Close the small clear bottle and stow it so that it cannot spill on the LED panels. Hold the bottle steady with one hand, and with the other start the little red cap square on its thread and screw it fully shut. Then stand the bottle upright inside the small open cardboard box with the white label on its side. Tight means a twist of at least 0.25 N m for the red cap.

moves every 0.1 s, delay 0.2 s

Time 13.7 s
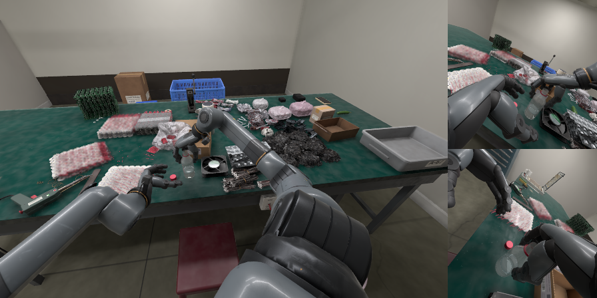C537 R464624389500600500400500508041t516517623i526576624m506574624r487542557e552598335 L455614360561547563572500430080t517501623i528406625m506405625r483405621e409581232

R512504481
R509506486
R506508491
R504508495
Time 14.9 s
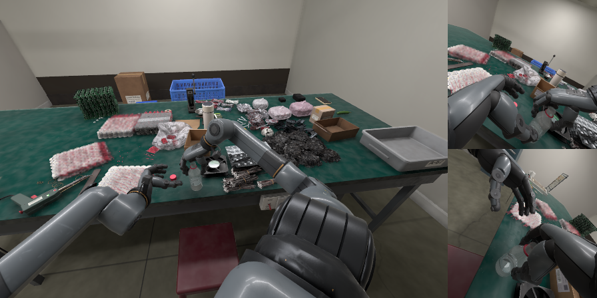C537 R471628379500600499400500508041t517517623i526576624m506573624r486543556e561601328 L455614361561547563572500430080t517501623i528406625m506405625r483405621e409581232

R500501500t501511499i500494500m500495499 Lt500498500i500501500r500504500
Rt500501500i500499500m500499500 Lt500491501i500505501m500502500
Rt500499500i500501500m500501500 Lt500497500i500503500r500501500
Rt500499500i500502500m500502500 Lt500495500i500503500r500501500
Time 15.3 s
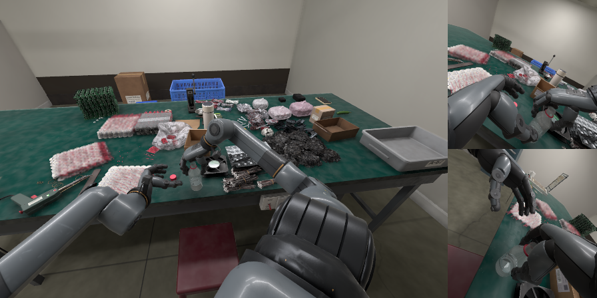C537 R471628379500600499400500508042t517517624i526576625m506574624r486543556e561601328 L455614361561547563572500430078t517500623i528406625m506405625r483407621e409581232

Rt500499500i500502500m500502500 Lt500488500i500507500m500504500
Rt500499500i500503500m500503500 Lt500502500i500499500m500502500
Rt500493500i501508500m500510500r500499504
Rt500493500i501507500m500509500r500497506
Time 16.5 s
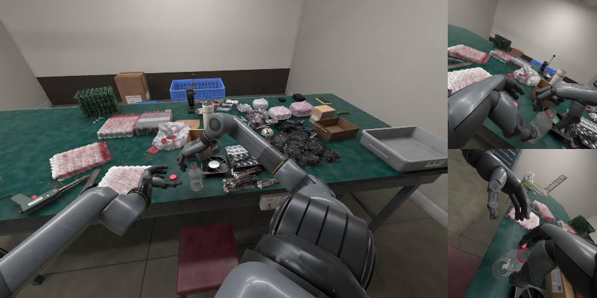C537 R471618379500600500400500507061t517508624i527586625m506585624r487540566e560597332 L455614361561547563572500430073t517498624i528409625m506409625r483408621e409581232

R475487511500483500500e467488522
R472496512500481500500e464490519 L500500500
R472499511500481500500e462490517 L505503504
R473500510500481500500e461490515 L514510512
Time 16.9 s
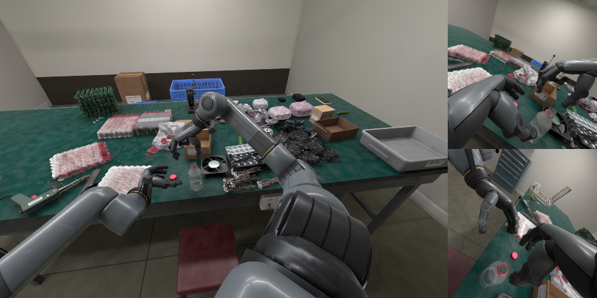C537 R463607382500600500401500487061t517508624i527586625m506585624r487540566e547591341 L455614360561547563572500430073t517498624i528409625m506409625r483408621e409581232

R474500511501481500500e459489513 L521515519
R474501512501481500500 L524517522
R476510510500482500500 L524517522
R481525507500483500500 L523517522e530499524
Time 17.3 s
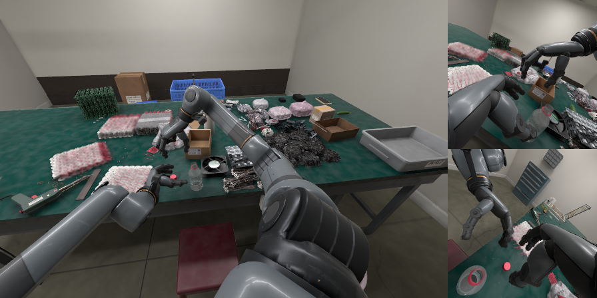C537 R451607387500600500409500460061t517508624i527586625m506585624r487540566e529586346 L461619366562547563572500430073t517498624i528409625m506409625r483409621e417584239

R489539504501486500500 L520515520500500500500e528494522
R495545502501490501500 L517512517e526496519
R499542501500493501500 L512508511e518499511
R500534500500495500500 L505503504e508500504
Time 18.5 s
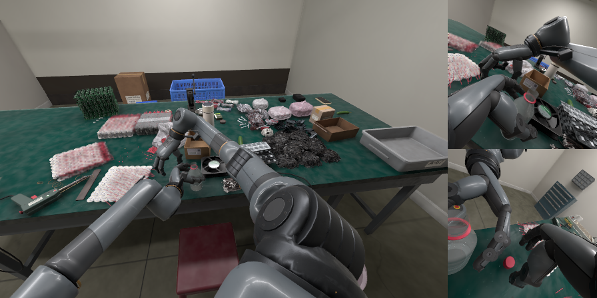C537 R444633390500600500425500434061t517508624i527585625m506585624r487540566e516588345 L473627377562547563572500430072t517498624i528409625m506409625r483409621e431583249

R500522499t500504500i500495500m500495500 Lt500489500i499511500m500512500r501512500
R500520499t500504500 Lt500490500i499512500m500512500r501512500
R500516499t500499500i500499500m500500501 Lt500495500i500505500m500501500r500505500
R500510499t500504500i500498500m500498500 Lt500501500i500501500m500501500r500505500
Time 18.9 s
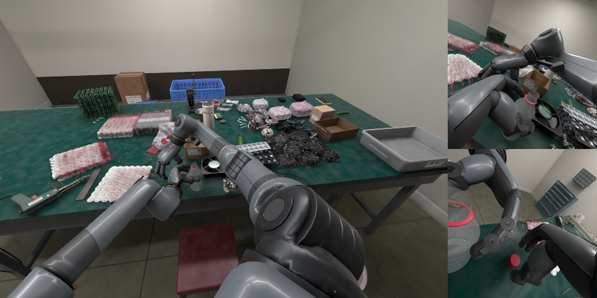C537 R444642389500600500425500434048t517514624i526579625m506578624r487540566e515591343 L472627377562547563572500430047t517486624i526422625m506422625r485423621e430583249

R500504500t500501500i500499500m500499500 Lt500494499i500502499m500502499
R500501500t500504500i500498500m500498500 Lt501488498i500506498m500505498r500502500
Rt500501500i500499500 Lt501484497i499508498m500506498r500502499
Lt501485498r500503499
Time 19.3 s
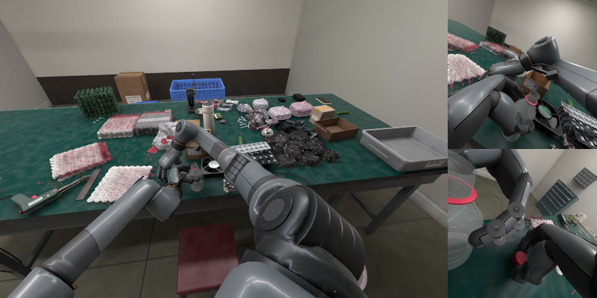C537 R444645389500600500425500434044t517516624i526577625m506577625r487540566e515591343 L472627377562547563571500430046t517486624i526425625m506423625r485429621e430583249

Rt500504500i500495500m500495500 Lt501484498i499509499m500507499
Rt500510500i499489500m500489500 Lr500502500
Rt500512500i499488500m500488500 Lt500484498
Rt500511500i499488500m500487500
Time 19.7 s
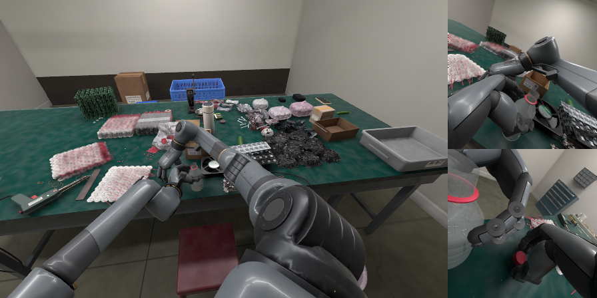C537 R444645389500600500425500434038t517519624i526573625m506573625r487540566e515591343 L472627377562547563571500430043t517485623i526426624m506424625r485429621e430583249

Rt500510500i499494500m500494500
Rt500501499i500497499m500499499
Rt501507498i500495498m500497498r500500499
Rt502513496i499492497m500494497r500500497
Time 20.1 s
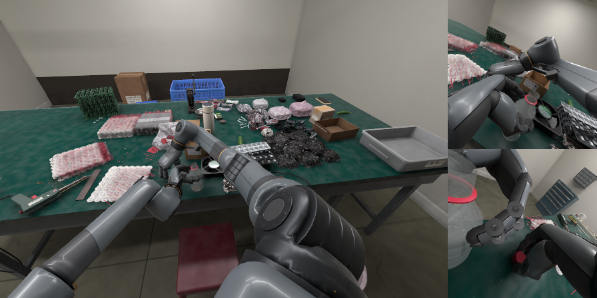C537 R444645389500600500425500434021t516527625i525565626m506562626r487540566e515591343 L472627377562547563571500430043t517485624i526427624m506424625r485429621e430583249

Rt502518495i499490497m500493497
Rr500500497
R500491500t502517495m500493497r500500497
R500475500500498500500i499490497r500500497
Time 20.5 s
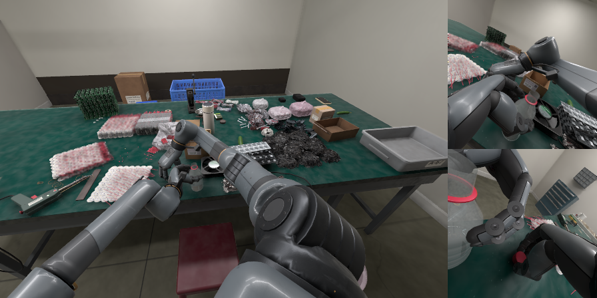C537 R444645389500600500425500434019t516527624i525564625m506562624r487540564e515591343 L472627377562547563571500430043t517485624i526427624m506424625r485429621e430583249

R501460499500494500500r500500497
R501451499500490500500
R502447498500486500500r500501497
R503447498500484499500
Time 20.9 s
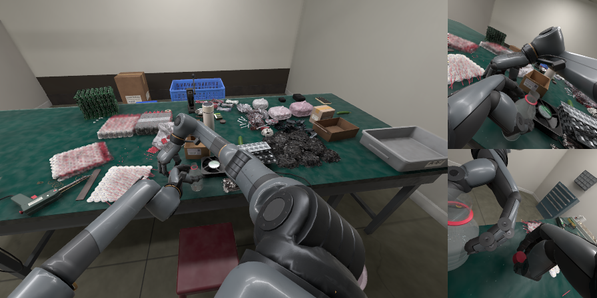C537 R444633389500600500429500429019t516528624i525564625m506562624r487540560e515586346 L472627377562547563571500430043t517485624i526427624m506424625r485429621e430583249

R504450498500483499500
R506457497499482500500r500501499
R509468496499481500500
R511480494500481499500e498481504
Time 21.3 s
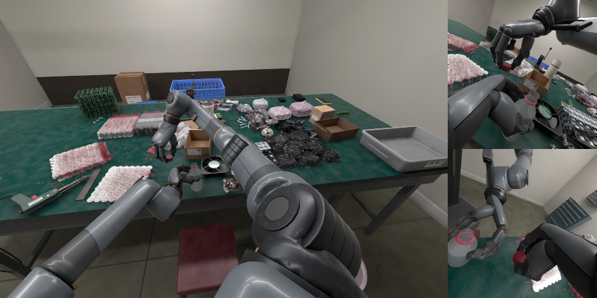C537 R446611388500600500448500414019t516528624i525564625m506562624r487541558e510575349 L472627377562547563572500430043t517485624i526427624m506424625r485429621e430583249

R513489494501481499500e507480506
R515496494500481500500e511480506
R516499493499481500500e512481505
R515500493500481500500e512482504
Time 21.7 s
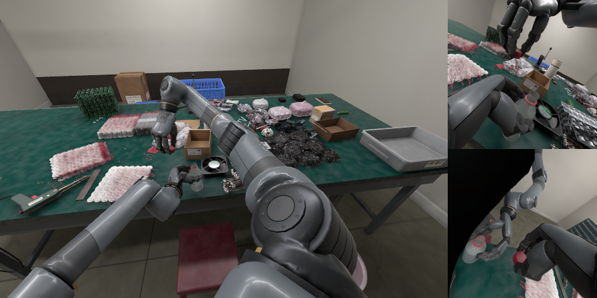C537 R451603386500600501475501403019t516528623i525564625m506562624r487542557e512566351 L472627377562547563571500430043t517485624i526427624m506424625r485429621e430583249

R515500493500481500500e511483503
R515500492500481499500e511480502
R516500492500481499500e511480502
R516500493500481499500e510482500
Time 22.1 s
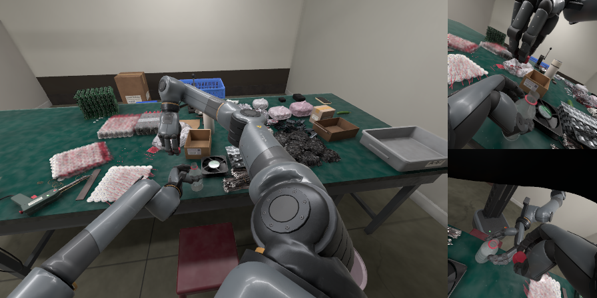C537 R457603383500600500503500400019t516528623i525564625m506562624r487542557e517558352 L472627377562547563571500430043t517485624i526427624m506424625r485429621e430583249

R515500493500481500500e509483500
R515500493500482500500e509483500 L500500500
R514500493501482500500e511485499
R513500494502481500500
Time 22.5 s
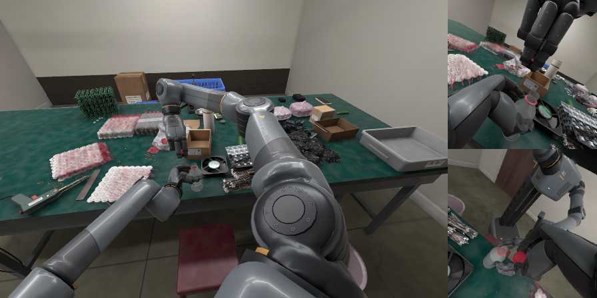C537 R464603380500600501531501405019t516528623i525564625m506562624r487542557e522550353 L472627377562547563571500430043t517485624i526427624m506424625r485429621e430583249

R511501495504482500500
R509502495507483501500
R506503496509484502500
R505504497509485503500
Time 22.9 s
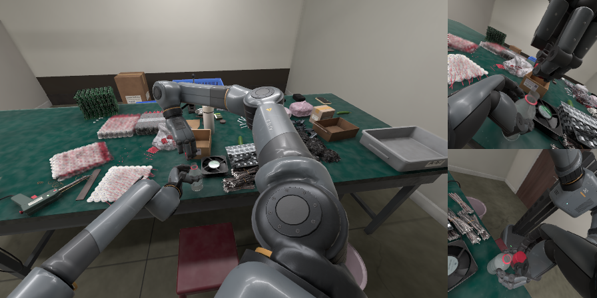C537 R470603378498600505556505417019t516528623i525564625m506562624r487542557e528546352 L472627377562547563571500430043t517485624i526427624m506424625r485429621e430583249

R504504497509486503500
R503504497508487502500
R502503498507489502500
R501503499505492502500
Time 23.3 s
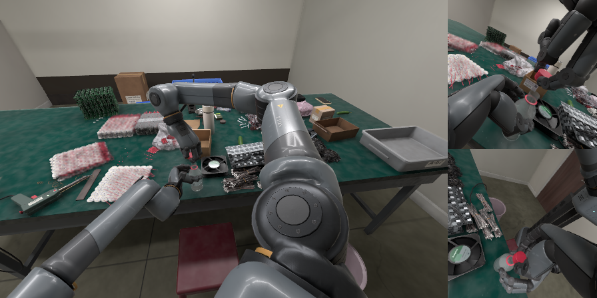C537 R472605377492598517572518433019t516528623i525564625m506562624r487542557e533543351 L472627377562547563571500430043t517485624i526427624m506424625r485429621e430583249

R502502499503495501500
hold
hold
R500500500500500500500
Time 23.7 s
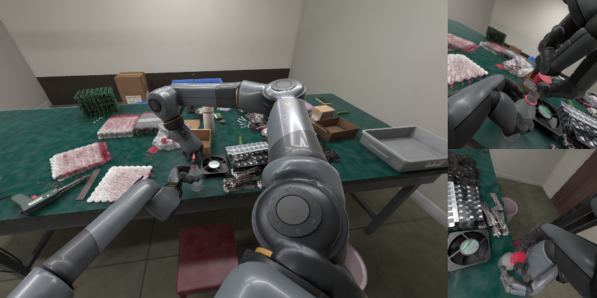C537 R472606376487597522578524443019t516528623i525564625m506562624r487542557e536542351 L472627377562547563571500430043t517485624i526427624m506424625r485429621e430583249

hold
hold
R500506499500500498500 Lt502484498i500507499r500503499
R500513497500500497500t503517495i499489497m500494498r500501499
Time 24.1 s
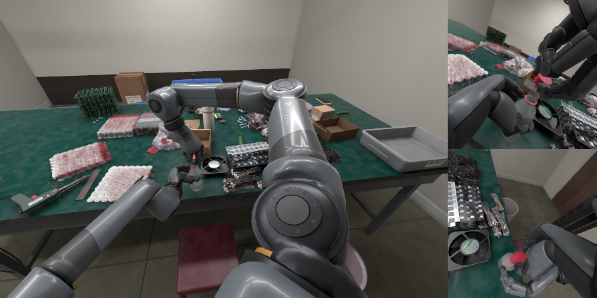C537 R472606376487597522579524443019t516528623i525564625m506562624r487542557e536543351 L472627377562547563571500430043t517485624i526427624m506424625r485429621e430583249

R500513498500500497500
R500508499
R500505500
R500504500
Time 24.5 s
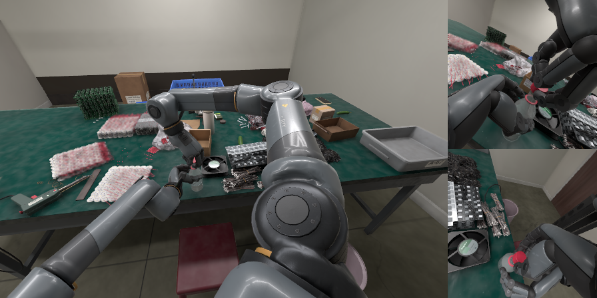C537 R472611376491597522579521443019t517528623i525565625m506562625r486543556e534544351 L472627377562547563571500430043t518484624i526427625m506425625r485430621e430583249

R500502501
R499502502499500500500
R498502503494500497500
R497502505489500494500
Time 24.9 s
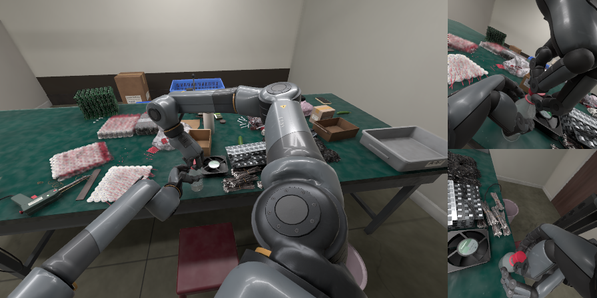C537 R472612376491597522579521443019t517528623i525565625m506562625r486543556e534545352 L472627377562547563572500430043t518484624i526427625m506425625r485430621e430583249

R497503505485500492500 Lt500484498i500508499r500502500
R498504503485500492500e471507502
R499502501491500494500e481501500
R499499500497500498500
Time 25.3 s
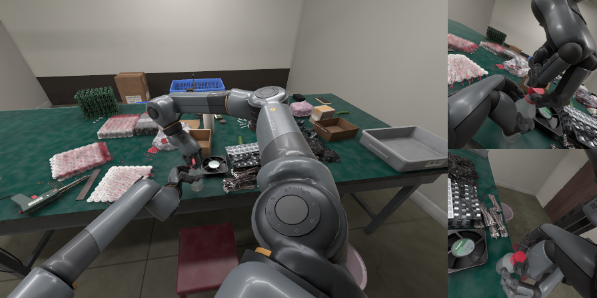C537 R472613377500600505580503440019t517528623i525565625m506562625r486543556e523549353 L472627377562547563572500430043t518484624i526426625m506424625r485430621e430583249

R500499499500500500500
hold
Rt503519494i499486495m500493497 Lt499480496i500510498m500507498r500503499
R500502500500500502500t504528489i498481493m500488494r500500501 Lt500470492i499516496m500510497r500504499
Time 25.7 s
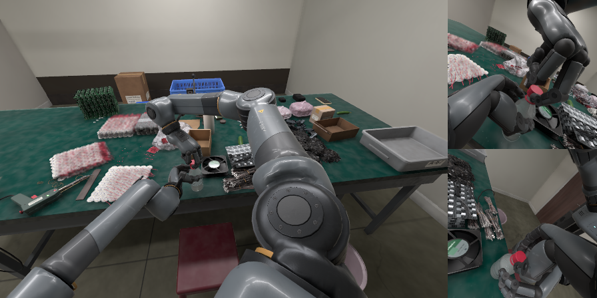C537 R472613377504600499580497440018t517529623i525565625m506561624r486543556e522548353 L472627377562547563572500430043t518484624i526427625m506425625r485430621e430583249

R500504500501502504500t504531488i498480493m500487494 Lt501468491i499517496m500511497
R500503500501511503500 Lt502466490i499519495m500513497
R500502500500523501500 Li499519495r500505499
R500502501500536500500t504532487r500500499 Lt503468491
